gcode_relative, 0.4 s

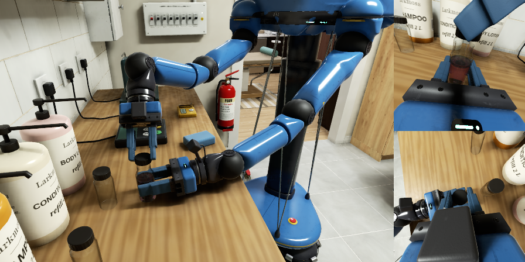R 857 -79 126, 48 43 -77, 67 -74 0, 37. L 862 -83 46, 76 -64 -7, -64 -76 0, 42. Camera 1172 309 423, -72 -53 -44, -59 81 -1

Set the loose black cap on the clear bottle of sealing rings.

T1 G91 G1 X1.7 Y0.0 Z-5.4 A0.0 B0.0 C0.0 S0.0
T2 G91 G1 X0.0 Y0.0 Z0.0 A0.0 B0.0 C0.0 S32.9
